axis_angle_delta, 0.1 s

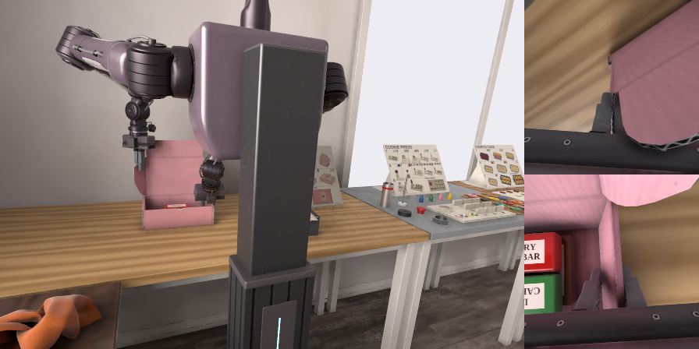R 475 13 837, 49 -1 -87, -4 -100 -1, 25. L 549 253 997, -4 0 -100, -66 -75 3, 2. Base. Camera -650 268 1261, 89 -39 -23, -38 -92 6

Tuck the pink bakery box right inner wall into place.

right position: -0.1 0.0 -0.1; rotation: -0.93 0.36 -0.06 0.3; gripper: 1.5
left position: 0.0 -0.1 0.0; rotation: -0.79 0.49 -0.38 0.6; gripper: 0.0
base: 0.0 0.0 0.0
